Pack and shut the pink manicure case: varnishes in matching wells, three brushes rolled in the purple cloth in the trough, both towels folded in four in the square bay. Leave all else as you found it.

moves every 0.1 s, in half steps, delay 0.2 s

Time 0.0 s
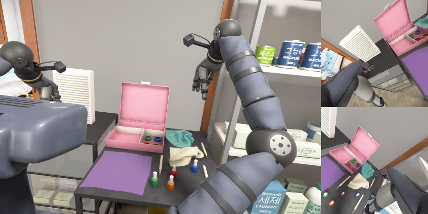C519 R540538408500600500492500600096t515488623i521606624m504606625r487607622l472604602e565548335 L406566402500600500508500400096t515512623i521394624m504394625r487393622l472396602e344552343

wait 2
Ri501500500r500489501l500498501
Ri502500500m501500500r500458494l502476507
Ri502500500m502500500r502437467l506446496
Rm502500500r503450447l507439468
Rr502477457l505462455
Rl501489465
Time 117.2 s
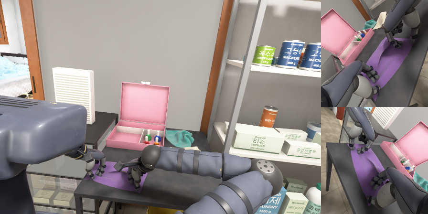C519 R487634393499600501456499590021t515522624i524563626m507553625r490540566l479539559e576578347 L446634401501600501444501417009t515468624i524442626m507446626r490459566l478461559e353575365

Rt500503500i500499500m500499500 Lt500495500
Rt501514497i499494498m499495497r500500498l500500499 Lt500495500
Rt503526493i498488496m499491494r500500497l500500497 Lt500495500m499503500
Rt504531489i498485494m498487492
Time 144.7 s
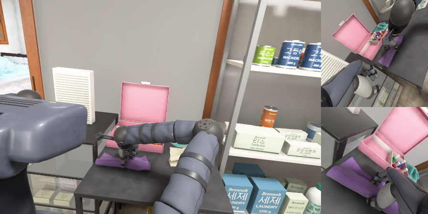C519 R471633425500600500506500600033t514517624i524564626m506566624r490540566l479539559e542562371 L417602405500600500444500417016t515469624i524438625m507438625r490460566l479461560e334570347

Rt502523495m500492497r500500497
Rr500500497l501501497
Rr500500497
Ri498487496m500491497r500500497l500500498
Rr500500497l500500498
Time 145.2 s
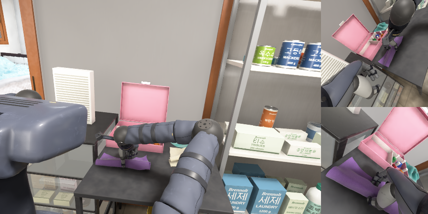C519 R471633425500600500506500600031t514519624i524564626m506565624r490540561l479540555e542562371 L417602405500600500444500417016t515469624i524438625m507438625r490460566l479461560e334570347

R500498500
R500490500t503523495i497487496r500501498l500501498
R500480500
R500474500
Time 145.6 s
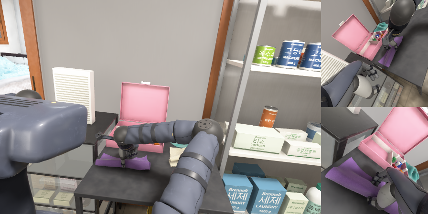C519 R471632425500600500506500600030t514519624i525563626m507565624r491540558l479540553e542562371 L417602405500600500444500417016t515469624i524438625m507438625r490460566l479461560e334570347

R500472500r499501499l500501499
R500474500
R500474500
R500474500r500502499
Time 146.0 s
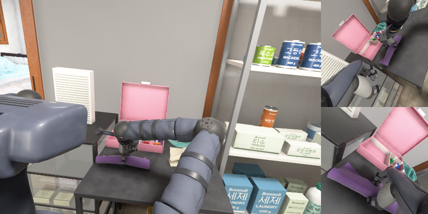C519 R471627425500600500506500600030t514518624i524563626m507565624r490541557l478541551e543560370 L417602405500600500444500417016t515469624i524438625m507438625r490460566l479461560e334570347

R500474500e500486490
R502474499e499486491
R500474500e500488493
R500474500e500490493
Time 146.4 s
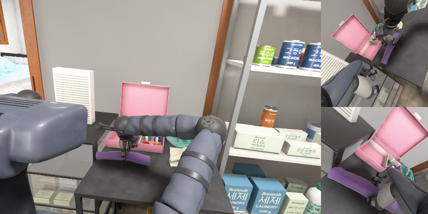C519 R471621425500600500506500600030t514518624i524563626m507565624r490543556l478541551e543557368 L417602405500600500444500417016t515469624i524438625m507438625r490460566l479461560e334570347

R500478500
R500484500
hold
hold
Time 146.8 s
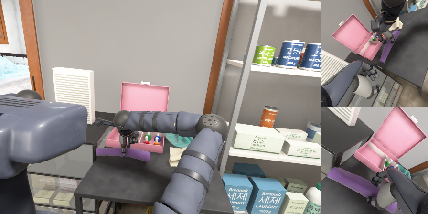C519 R471617426500600500506500600030t514518624i524563626m507565624r490543556l478541551e543556367 L417602405500600500444500417016t515469624i524438625m507438625r490460566l479461560e334570347

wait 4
R500494500e500492500 L500494500e499492498
R500480500e500480500 L500480500e499480498
R500464500e500466500 L500464500e499466498
R500452497e502458499 L500452497e500458500
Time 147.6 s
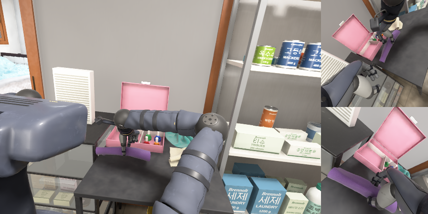C519 R471615426500600500506500600030t514518624i524563626m507565624r490543556l478541551e543554367 L417600405500600500444500417016t515469624i524438625m507438625r490460566l479461560e334568347

R500446497e500454497 L502446499e502454499
R500452500e500458497 L500454500e500458500
R501460502e500460500 L500460500e499462498
R500464500e501462502 L500464500e497462500
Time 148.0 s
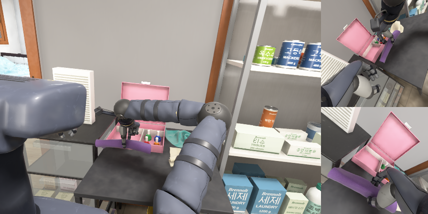C519 R471604425500600500506500600030t514518624i524563626m507565624r490543556l478541551e543545366 L417589405500600500444500417016t515469624i524438625m507438625r490460566l479461560e335559347

R500460500e500460500 L500460500e499460498
R500462500e500460500 L500462500e499462498
R500462500e500462500 L500462500e499462498
R499470498e500464503 L500470500e497466500
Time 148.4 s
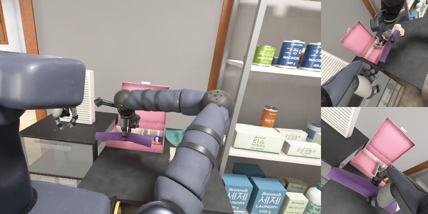C519 R471596426500600500506500600030t514518624i524563626m507565624r490543556l478541551e543536366 L417581405500600500444500417016t515469624i524438625m507438625r490460566l479461560e335550347

R500484500e500474503 L500484500e497476500
R500496500
hold
L500498500
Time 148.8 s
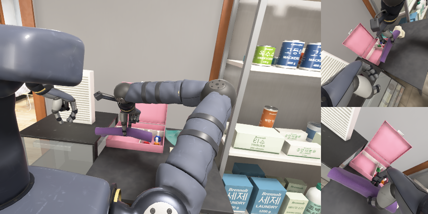C519 R471592426500600500506500600030t514518624i524563626m507565624r490543556l478541551e543531367 L417577405500600500444500417016t515469624i524438625m507438625r490460566l479461560e334545347

hold
hold
hold
B501500498
B509500487
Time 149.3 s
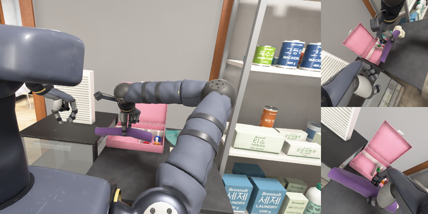C519 R471592425500600500506500600030t514518624i524563626m507565624r490543556l478541551e543531367 L417577405500600500444500417016t515469624i524438625m507438625r490460566l479461560e335545347

B522499470
R503502505 B532499456
R507506510 L505506511 B533499454
L505502504 B525499464
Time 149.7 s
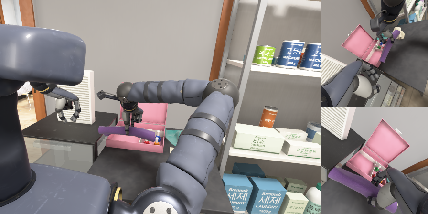C519 R479591429500600501512499599030t514518624i524563626m507565624r490543556l478541551e548531368 L424576412500600501440500420016t515469624i524438625m507438625r490460566l479461560e339545364

B512500482
R494492487 L495492486
R492492489
hold
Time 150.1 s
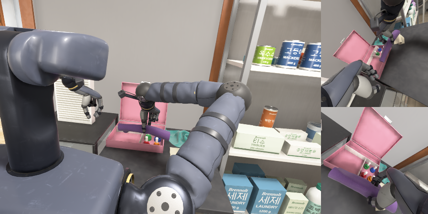C519 R492593437500600499521501598030t514518624i524563626m507565624r490543556l478541551e554531368 L436577425499600499433499426016t515469624i524438625m507438625r490460566l479461560e345545378

hold
hold
hold
hold
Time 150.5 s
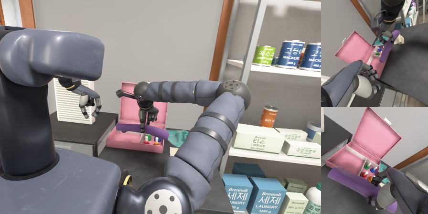C519 R491592436500600500520500598030t514518624i524563626m507565624r490543556l478541551e553531368 L434577424500600500433500426016t515469624i524438625m507438625r490460566l479461560e344545377

hold
hold
hold
hold
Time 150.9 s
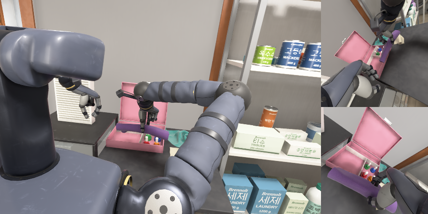C519 R491592436500600500520500598030t514518624i524563626m507565624r490543556l478541551e553531368 L434577423500600500433500426016t515469624i524438625m507438625r490460566l479461560e344545377

hold
R491506519502498499500
R483512542503496500500
R476518556503496500500
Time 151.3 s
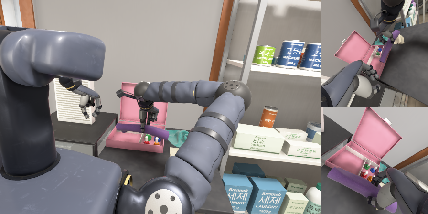C519 R491592436500600500520500598030t514518624i524563626m507565624r490543556l478541551e552531369 L434577423500600500433500426016t515469624i524438625m507438625r490460566l479461560e344545377

R473520563504494499500
R472522564506494498500e458516537
R472520564506494498500e457518536
R473520566507494500500e460522533
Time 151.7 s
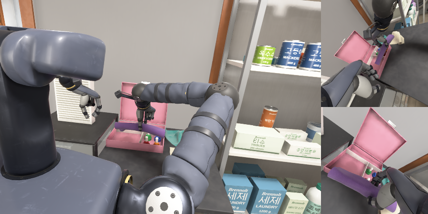C519 R485596449500600502516497599030t514518624i524563626m507565624r490543556l478541551e545535377 L434577423500600500433500426016t515469624i524438625m507438625r490460566l479461560e344545377

R477520565506496501500e461526532
R484520560506496501500e465524527
R490518556507498500500
R500516552
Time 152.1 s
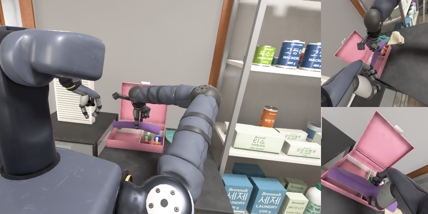C519 R480600463501600506513494599030t514518624i524563626m507565624r490543556l478541551e536540384 L434577423500600500433500426016t515469624i524438625m507438625r490460566l479461560e344545377

R504514551504500499500
R504514551504500499500
R503516549507500500500
R502516548507500500500
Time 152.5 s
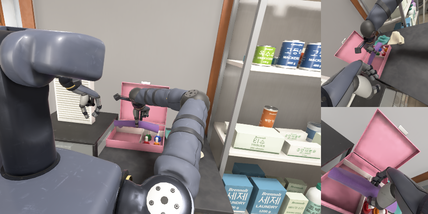C519 R480604475501600509512491599030t514518624i524563626m507565624r490543556l478541551e531546388 L434577423500600500433500426016t515469624i524438625m507438625r490460566l479461560e344545377

R502516545
R504514544504500499500
R503516539e472522512
R501516533504500499500e474520511
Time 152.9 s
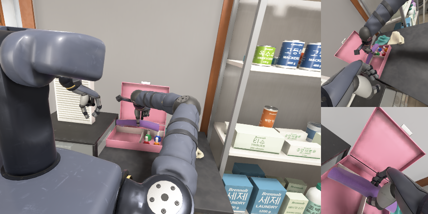C519 R480608485501599512512488599030t514518624i524563626m507565624r490543556l478541551e525553392 L434577423500600500433500426016t515469624i524438625m507438625r490460566l479461560e344545377

R501514529e477520509
R502514528504500499500
R504514527
R500514524503500500500
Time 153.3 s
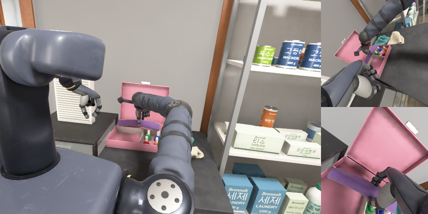C519 R481611493502599514512485598030t514518624i524563626m507565624r490543556l478541551e520557394 L434577423500600500433500426016t515469624i524438625m507438625r490460566l479461560e344545377

R500514524503500500500
R502514523
R503514522
R500508514503500500500
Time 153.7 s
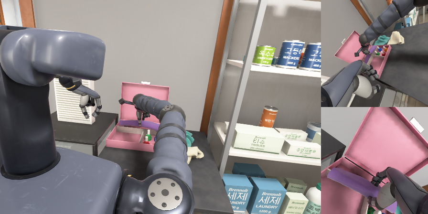C519 R481614498502599516512484598030t514518624i524563626m507565624r490543556l478541551e514563395 L434577423500600500433500426016t515469624i524438625m507438625r490460566l479461560e344545377

hold
hold
hold
hold
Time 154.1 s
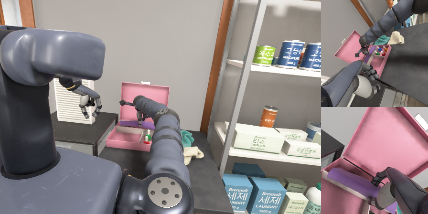C519 R481616501502599517512483598030t514518624i524563626m507565624r490543556l478541551e512565396 L434577423500600500433500426016t515469624i524438625m507438625r490460566l479461560e344545377

hold
R501504502502500499500
R502508503504500499500
R501512504504500499500
R501512504504500499500
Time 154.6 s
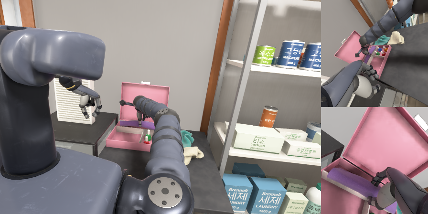C519 R481617501502598518511482598030t514518624i524563626m507565624r490543556l478541551e513565396 L434577423500600500433500426016t515469624i524438625m507438625r490460566l479461560e344545377

R501512504506500498500
R502510506507500500500
R501506509507500500500
R501504509507500500500
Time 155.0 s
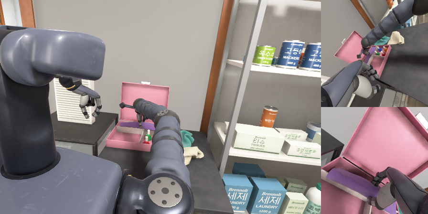C519 R482619502503597522511478597030t514518624i524563626m507565624r490543556l478541551e513567396 L434577423500600500433500426016t515469624i524438625m507438625r490460566l479461560e344545377

R500504510509500499500
R500504510509500499500
R501504512507500500500
R501504512507500500500
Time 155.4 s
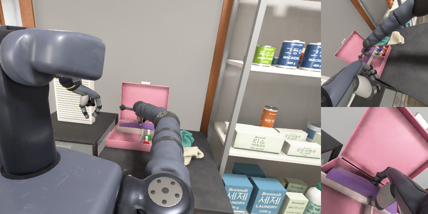C519 R482620505503596528511472595030t514518624i524563626m507565624r490543556l478541551e512568396 L434577423500600500433500426016t515469624i524438625m507438625r490460566l479461560e344545377

R501506512509500499500
R501508512509500499500
R502512513509500499500
R502516513507500500500
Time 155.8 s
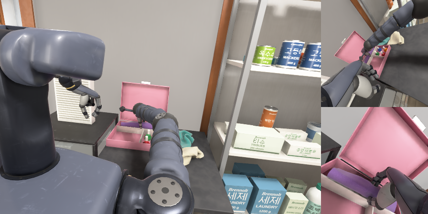C519 R482620507504594533511466594030t514518624i524563626m507564624r490543556l478541551e511570396 L434577423500600500433500426016t515469624i524438625m507438625r490460566l479461560e344545377

R502520513507500500500
R502524510506500498500
R502530510504500499500
R502534510504500499500
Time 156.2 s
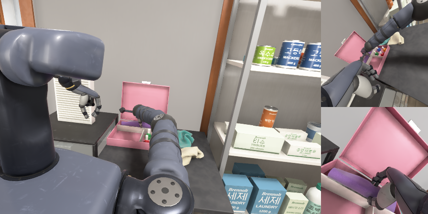C519 R482620509504592538511461592030t513519624i524563626m507565625r490543556l478541551e510571396 L434576423500600500433500426016t515469624i524438625m507438625r490460566l479461560e344545377

R502536510
hold
hold
hold
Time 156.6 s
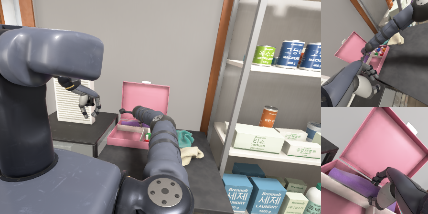C519 R482620509504591540511459591030t513520624i524564626m507566625r490543556l478541551e509572396 L434576422500600500433500426016t515469624i524438625m507438625r490460566l479461560e344545377

R503530508
R503526508
R503522508
R503518505
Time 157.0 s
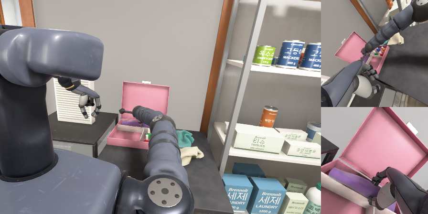C519 R482620509504592540511460591030t513520624i524564626m507566625r490543556l478541551e510572396 L434576422500600500433500426016t515469624i524438625m507438625r490460566l479461560e344545377

R503514505
R502512503
hold
hold
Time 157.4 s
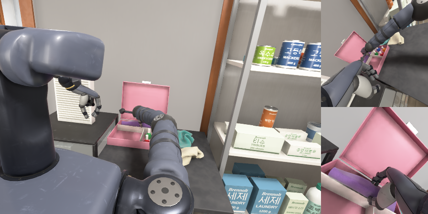C519 R482620509504592540511460591030t513520624i524564626m507566625r490543556l478541551e511571396 L434577423500600500433500426016t515469624i524438625m507438625r490460566l479461560e344545377

hold
hold
R503512500
R502512496
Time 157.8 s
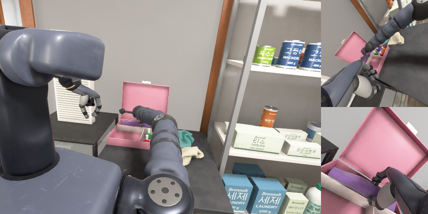C519 R482620509504591540511459591030t513520624i524564626m507566625r490543556l478541551e511571396 L434577423500600500433500426016t515469624i524438625m507438625r490460566l479461560e344545377

R503512493
R501512492e518504497
R500508490t502522495i498485495e518510502
R499508488
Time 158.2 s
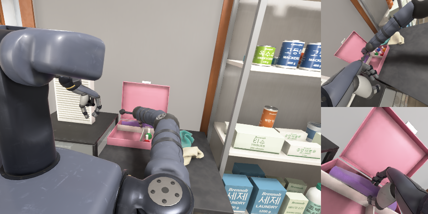C519 R482621508504591541511459591030t514520624i524565626m507566625r490543556l478541551e513570396 L434577423500600500433500426016t515469624i524438625m507438625r490460566l479461560e344545377

R499508488
R499508488
R502508489
R502508489
